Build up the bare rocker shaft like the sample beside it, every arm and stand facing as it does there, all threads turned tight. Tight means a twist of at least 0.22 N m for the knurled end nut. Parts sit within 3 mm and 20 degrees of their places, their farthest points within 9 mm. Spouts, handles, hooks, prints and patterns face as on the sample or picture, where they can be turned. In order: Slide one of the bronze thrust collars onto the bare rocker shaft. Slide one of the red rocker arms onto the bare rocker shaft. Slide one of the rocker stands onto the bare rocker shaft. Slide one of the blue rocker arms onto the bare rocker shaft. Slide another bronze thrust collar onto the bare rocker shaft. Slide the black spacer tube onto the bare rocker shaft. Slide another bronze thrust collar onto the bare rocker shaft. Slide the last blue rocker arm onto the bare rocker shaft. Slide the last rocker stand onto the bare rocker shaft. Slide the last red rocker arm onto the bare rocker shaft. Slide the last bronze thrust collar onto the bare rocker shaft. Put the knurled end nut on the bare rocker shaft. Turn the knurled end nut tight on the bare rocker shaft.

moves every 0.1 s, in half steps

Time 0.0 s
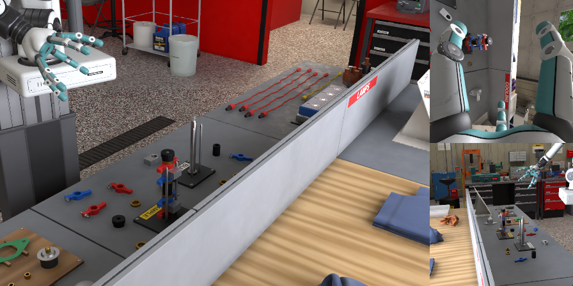C526 R415602556585552489509466406158t500410647i585472647m553573647r447573647l415472647e365508644

R504502500
Ri502499499l498499499
Ri510497495l490497495
Ri519494489l481494489
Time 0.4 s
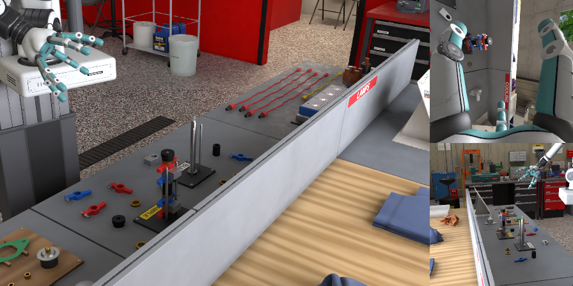C526 R415602556585552489508466406158t500410647i591470644m553573647r447573647l409470644e365508644

Ri518494489l482494489
Ri516495489l484495489
Ri512496491l488496491
hold
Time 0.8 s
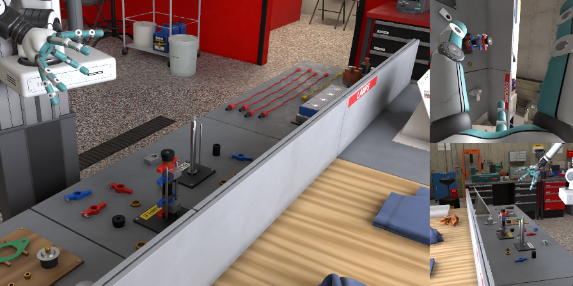C526 R415602556585552489508466406158t500410647i611464631m553573647r447573647l389464631e365508644

hold
R506502502
R515508506504496501500t500504500m498497500r502497500
R528518511506490500500t500507500m496494500r504494500
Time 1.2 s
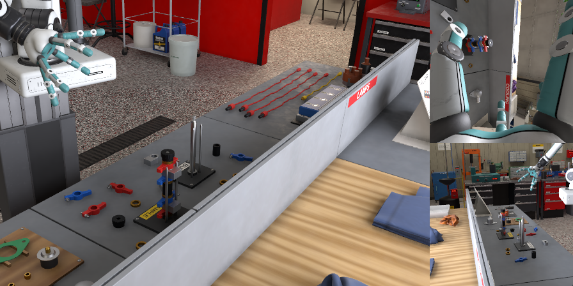C526 R416603557585552492511468406158t500412647i613463629m551571647r449571647l387463629e365508643

R551526517508482501500t500510500m494492500r506492500
R571528522510476502500t500510500m494492500r506492500
R584520525505470504500t500509500m494492500r506492500
R590508523500466506500t500507500m494492500r506492500
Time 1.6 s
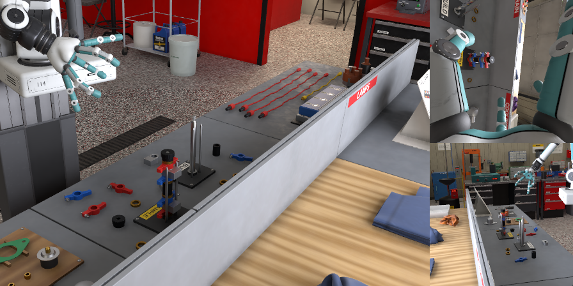C526 R432608563583554511530473408134t500425647i613463629m544560647r456560647l387463629e365508633

R588502521496466509500t500505500m494491500r506491500
R585500517493466512500t500505500m494491500r506491500
R587500514491466514500t500506500m494491500r506491500
R587504514491468514500t500507500m493491500r507491500
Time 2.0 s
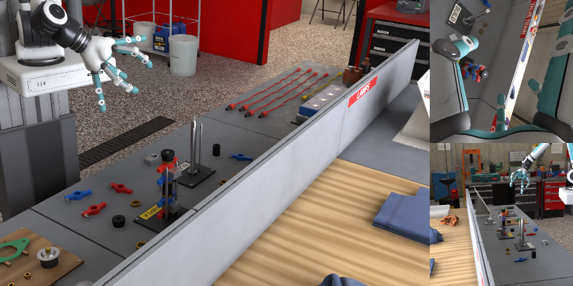C526 R450609567572563528555472421112t500432647i613463629m537550647r463550647l387463629e370509624

R586508515490470515500t500508500m493491500r507491500
R587512518487470517500t500508500m493491500r507491500
R589518519485472516500t500508500m493491500r507491500
R588524521485472518500t500508500m493491497r507491497
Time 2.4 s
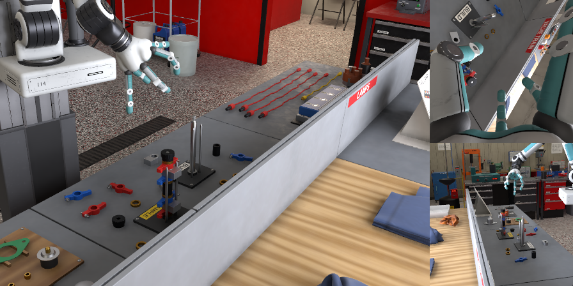C526 R468612571556574536574474438087t500442647i613463629m528539647r472539647l387463629e380511617

R590530523484474520500t500509500m493490493r507490493
R589536525482476519500t500510500m493490490r507490490
R587544529480476518500t500510499m494491489r506491489
R586550532478478518500t500511495m498496494r503496494
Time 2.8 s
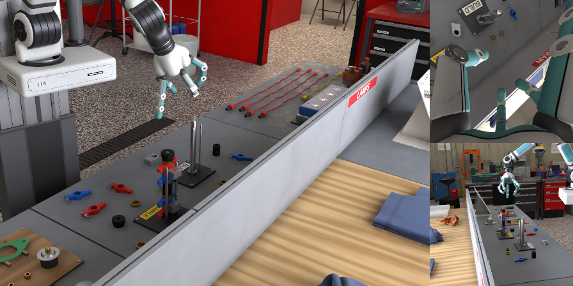C526 R487621577537587534588479458059t500454646i613463629m519527635r481527635l387463629e394517612

R585556534477478517500t500511491m498497496r502497496
R583562536477480517500t500511488m498497498r502497498
R577568540477482515500t500510491
R572572540475482514500t500506498m498498498r502498498
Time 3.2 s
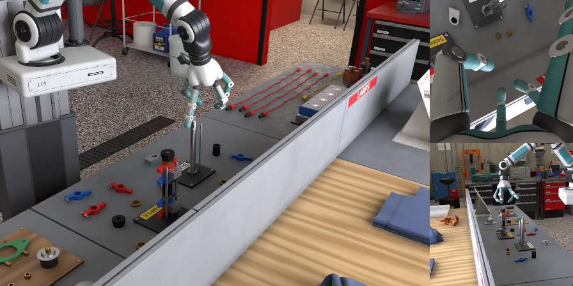C526 R503635585521595522596485475045t500468634i613463629m518524633r483524633l387463629e411525612

R567576542476482512500t500508497i498501502m495493495r505493495l502501502
R563580543477484510500t500498500i500500499m499500500r501500500l500500499
R557584543478484509500t500499498i500500499r499501501l500500499
R551586545480484507500t500500499i499500500m500500501r500500501l501500500
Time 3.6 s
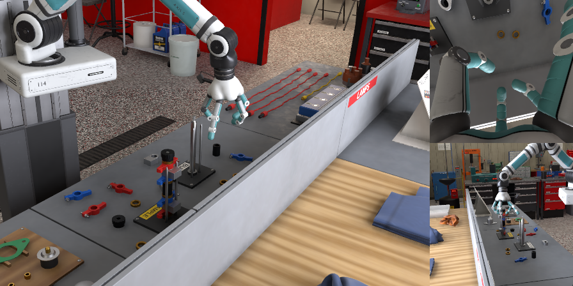C526 R516653594510599507599490490041t500470633i612464630m516522632r484522632l388464630e426536616

R547588546483486506500t500508495i497501503m496494496r504494496l503501503
R543590546485488505500t500501500i501500500m501501501r499501501l499500500
R537594544492488505500
R532594544496490505500
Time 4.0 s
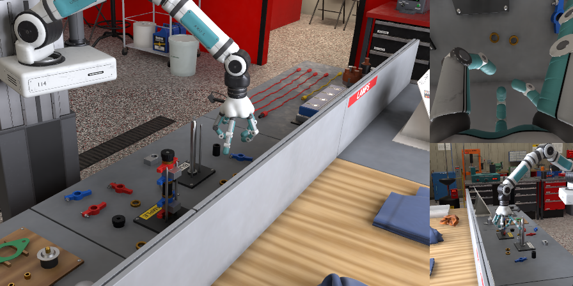C526 R524672604505600499600495501039t500472632i612464630m516522632r484522632l387464629e439550621

R526596544498492506500
R521596542500492504500
R514592537502492505500
R511582532500494504500
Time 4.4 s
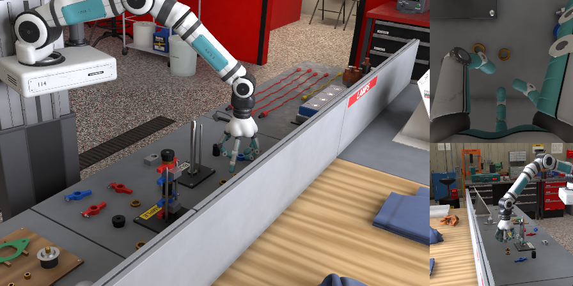C526 R528692613501600500600499507041t500471633i613464629m517523633r483523633l387464629e447567624

R507562520501496503500
R503540510
R503520503
hold
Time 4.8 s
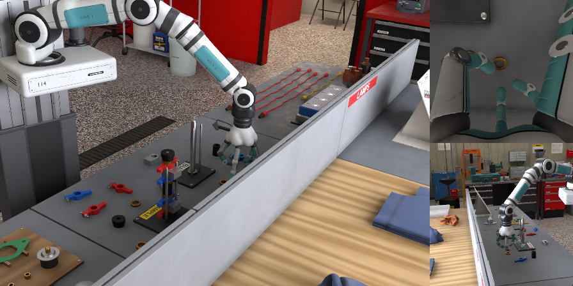C526 R528699615500600500600500508041t500471633i613464629m517523633r483523633l387464629e450574625

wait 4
R504504500
hold
hold
hold
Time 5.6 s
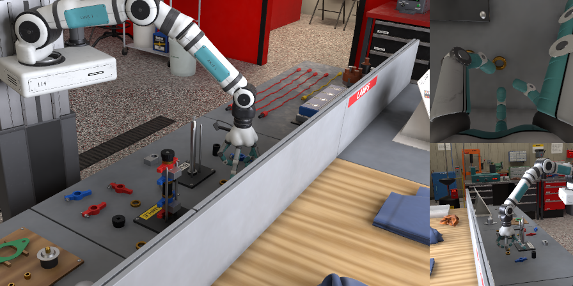C526 R528700615500600500600500508041t500471633i613464629m517523633r483523633l387464629e450574625

R501516498
R499528497
R499540497
R501544498
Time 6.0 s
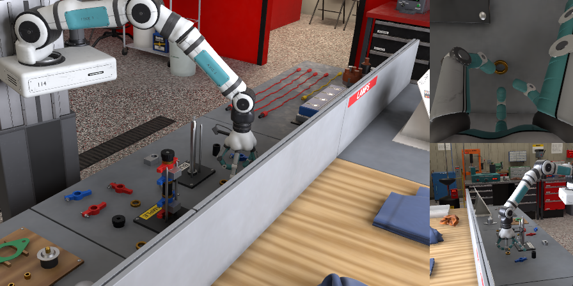C526 R528704614500600500600500508041t500471633i613464629m517523633r483523633l387464629e451578625

R501542498499500502500
R503530499
R503522499
R502518501
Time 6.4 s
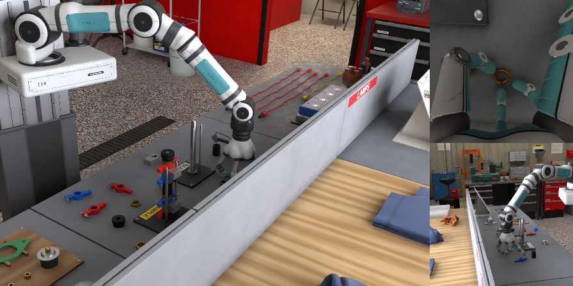C526 R528711614499600500600501508041t500471633i613464629m517523633r483523633l387464629e452583625

R502512501
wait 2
Rt500503500m498498500r502498500
Rt500505500m497497500r503497500
Rm497497501
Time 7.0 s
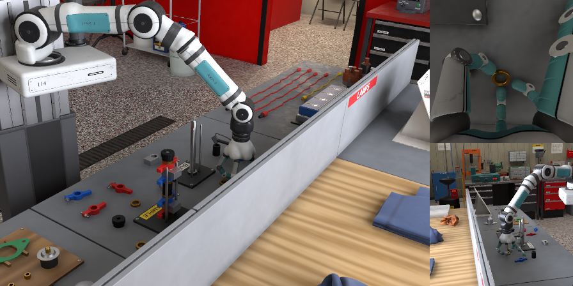C526 R528712614500600500600500508036t500474632i613464629m515521632r484521632l387464629e452584625

Rt500504501m498497501r502497501
Rt500503501m498497501r502497501
Rt500503501m498496501r502497501
Rt500499500m501500500r503496500
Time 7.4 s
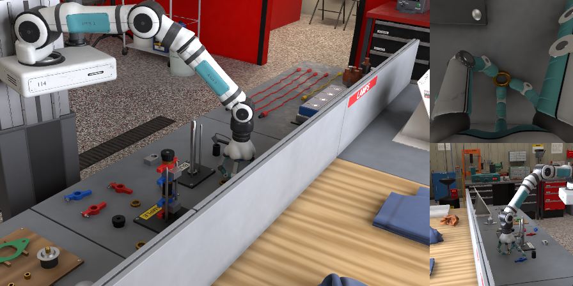C526 R528712614500600500600500508028t500478633i613464629m513518633r487517633l387464629e452584625

Rt500500499m500499500r500500499
Rt500502498i499500501m499498498r501499498l501500501
R500508500t500505497i495501504m497497498r501498498l505501504
Ri494502506l506502506
Rt500504498i494502505l506502505
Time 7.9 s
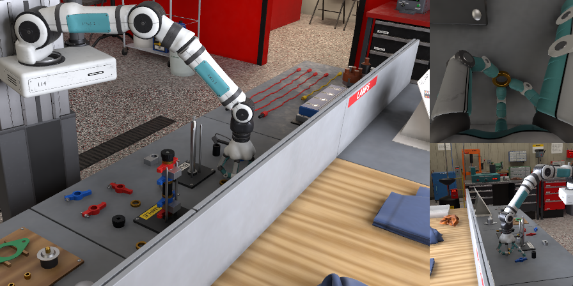C526 R528712614500600500600500508027t500479631i609464632m513518631r487517631l391464632e452584625

Rt500503499i494502505l506502505
Ri494502505m498497499l506502505
hold
R502500501
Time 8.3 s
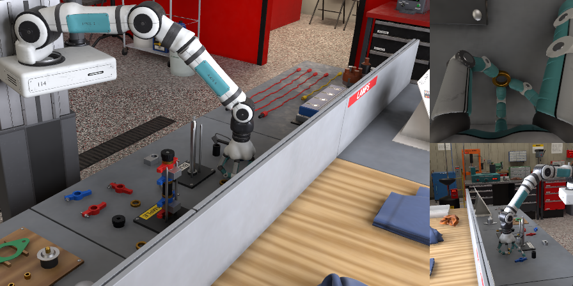C526 R528712614499600500600501508027t500479632i608465633m513518632r487517632l392465634e452584625

R502486501i494502505l506502505
R503466499501506498500
R501446498499518497500t500504498i494502504r502497499l506502504
R498434495499528497500t500503499i496501502m499498499r502498500l503501502
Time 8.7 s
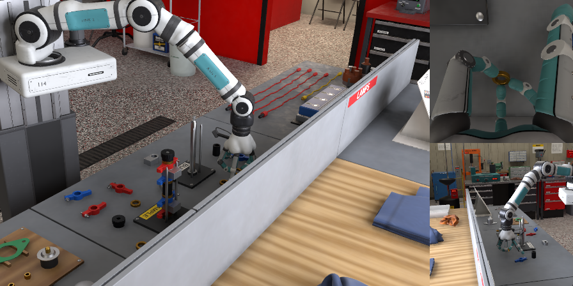C526 R527704614501600500600499502026t500479632i602467639m512517632r487517632l398467639e451577625

R497432492501534498500i499500501
R494438487501536498500i497501502r502498499l502500501
R490444486501536498500t500503498i496501503m498497498r502497498l502501501
R489446485501536498500i497501502l503501502
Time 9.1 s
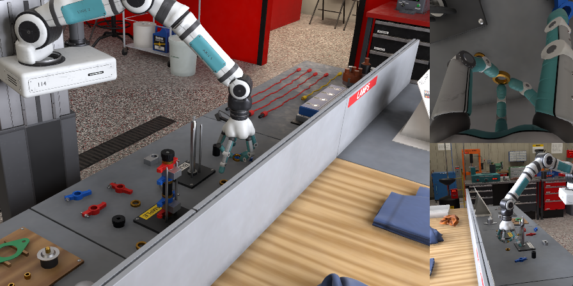C526 R525690612503600499597497475026t500479632i598468641m512517632r488517633l402468641e446564624

R489448485501536498500r502497497l503501502
R485452488501536498500t500504497i501500499m498496498r502496497l504501502
R485454490501536498500i500500499l502501501
R484454492503536499500i499500500m498497498l502501501
